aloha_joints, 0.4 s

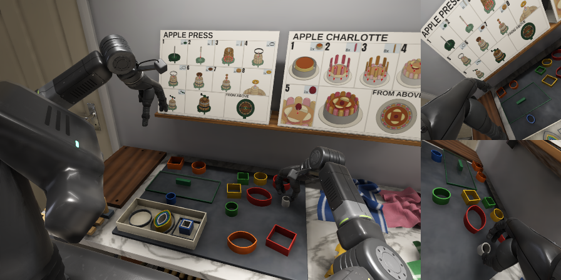R joints 73 39 -55 61 84 -69 -32, 638 -271 919, 0 0 -100, 71 71 0, 31, tips 15 25 124, 24 71 125, 6 70 125, -10 41 65, -21 40 59. L joints 112 32 -71 84 74 -97 49, 554 151 1205, 0 0 -100, -100 0 0, 96, tips 15 12 123, 23 -106 124, 6 -106 125, -10 -40 66, -21 -39 60. Torso joints 269. Base. Camera -76 -231 1505, 83 27 -48, 30 -95 -2
[1.961, 0.556, -1.239, 1.471, 1.287, -1.701, 0.853, 1.00, 0.015, 0.012, 0.123, 0.023, -0.106, 0.124, 0.006, -0.106, 0.125, -0.010, -0.040, 0.066, -0.021, -0.039, 0.060, 1.277, 0.678, -0.957, 1.068, 1.471, -1.202, -0.555, 0.32, 0.015, 0.025, 0.124, 0.024, 0.071, 0.125, 0.006, 0.070, 0.125, -0.010, 0.041, 0.065, -0.021, 0.040, 0.059, 0.269, 0.000, 0.000, 0.000]

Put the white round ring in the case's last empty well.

[1.961, 0.556, -1.239, 1.471, 1.288, -1.701, 0.853, 1.00, 0.015, 0.012, 0.123, 0.023, -0.106, 0.124, 0.006, -0.106, 0.125, -0.010, -0.041, 0.066, -0.021, -0.039, 0.059, 1.255, 0.675, -0.955, 1.063, 1.467, -1.181, -0.567, 0.34, 0.015, 0.023, 0.124, 0.024, 0.070, 0.125, 0.006, 0.071, 0.125, -0.010, 0.041, 0.066, -0.021, 0.040, 0.060, 0.269, 0.000, 0.000, 0.000]
